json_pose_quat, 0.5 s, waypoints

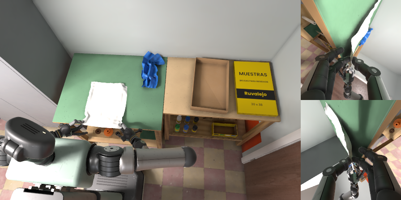R 351 -140 847, 62 70 -34, -47 0 -88, 0, tips 0 -5 145, 23 29 152, 0 9 148, -23 78 145. L 350 128 845, 63 -71 -33, 47 0 88, 0, tips 0 8 146, 23 -27 152, 0 -7 149, -23 -78 145. Base. Camera -51 -469 2150, 42 10 -90, 10 -99 -6
{"right": {"position": [0.351, -0.140, 0.847], "rotation": [0.566, -0.701, 0.421, -0.106], "gripper": 0.000, "thumb": [0.000, -0.005, 0.145], "index": [0.023, 0.029, 0.152], "middle": [0.000, 0.009, 0.148], "ring": [-0.023, 0.078, 0.145]}, "left": {"position": [0.350, 0.128, 0.845], "rotation": [0.568, 0.699, 0.422, 0.104], "gripper": 0.000, "thumb": [0.000, 0.008, 0.146], "index": [0.023, -0.027, 0.152], "middle": [0.000, -0.007, 0.149], "ring": [-0.023, -0.078, 0.145]}, "base": [0.000, 0.000, 0.000]}

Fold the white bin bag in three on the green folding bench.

{"right": {"position": [0.351, -0.141, 0.832], "rotation": [0.575, -0.698, 0.409, -0.121], "gripper": 0.001, "thumb": [0.000, 0.005, 0.141], "index": [0.023, 0.077, 0.146], "middle": [0.000, -0.007, 0.140]}, "left": {"position": [0.349, 0.128, 0.829], "rotation": [0.576, 0.696, 0.411, 0.118], "thumb": [0.000, -0.002, 0.141], "index": [0.023, -0.077, 0.145], "middle": [0.000, 0.012, 0.139]}}
